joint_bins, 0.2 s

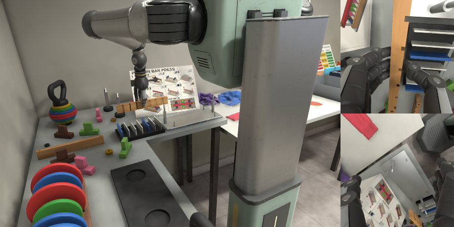R joints 127 50 -131 122 -68 13 7, 454 -275 261, 1 1 -100, -86 51 0, 126, tips 0 -75 145, 23 74 147, 0 74 147, -23 74 147. L joints 92 29 -110 86 -68 -1 145, 587 171 133, 7 0 -100, -100 4 -7, 12, tips 0 15 144, 23 -15 146, 0 -15 146, -23 -15 146. Torso joints 902. Base. Camera -518 506 548, 84 -38 -39, -43 -90 -4

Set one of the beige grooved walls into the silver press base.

124 129 130 128 127 126 128 255 128 128 128 128 128 128 128 128 128 128 128 128 122 107 131 121 128 125 142 1 128 128 128 128 128 128 128 128 128 128 128 128 131 128 128 128
